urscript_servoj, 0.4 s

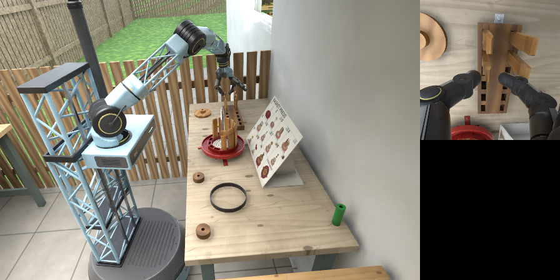R joints -37 56 41 71 -41 64 71, 512 707 168, 7 1 -100, 98 18 8, 26, tips 0 -26 176, 30 125 157, 0 23 178, -30 125 157. Torso joints 509. Base. Camera 641 -891 829, -14 83 -54, 99 12 -6
servoj([-0.6380, 0.9763, 0.7219, 1.2448, -0.7230, 1.1241, 1.2460])
rq_move(212)
set_thumb([0.000, -0.026, 0.176])
set_index([0.030, 0.125, 0.157])
set_middle([0.000, 0.023, 0.178])
set_ring([-0.030, 0.125, 0.157])
set_torso([0.509])
set_base([0.000, 0.000, 0.0000])

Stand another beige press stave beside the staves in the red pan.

servoj([-0.6411, 0.9928, 0.7055, 1.2605, -0.7308, 1.0861, 1.2558])
rq_move(233)
set_thumb([0.000, -0.018, 0.176])
set_middle([0.000, 0.018, 0.178])
set_ring([-0.030, 0.124, 0.157])
set_base([0.000, 0.000, -0.0003])
